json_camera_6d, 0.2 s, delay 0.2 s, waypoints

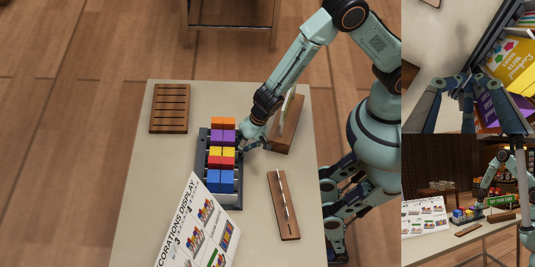R 148 49 1735, -26 62 74, -96 -22 -15, 2, tips 0 -11 147, 6 5 147, -7 5 147. Base. Camera 1389, -2 -66 -75
{"arm": {"position": [0.148, 0.049, 1.735], "rotation": [-0.064, 0.751, -0.658, -0.965, -0.215, -0.152], "gripper": 0.002, "thumb": [0.000, -0.011, 0.147], "index": [0.006, 0.005, 0.147], "middle": [-0.007, 0.005, 0.147]}, "base": [0.000, 0.000, 0.000]}

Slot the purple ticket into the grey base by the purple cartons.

{"arm": {"position": [0.150, 0.049, 1.735], "rotation": [-0.063, 0.761, -0.646, -0.965, -0.211, -0.155], "gripper": 0.002, "thumb": [0.000, -0.012, 0.146], "index": [0.009, 0.005, 0.146], "middle": [-0.009, 0.005, 0.146]}, "base": [0.000, 0.000, 0.000]}
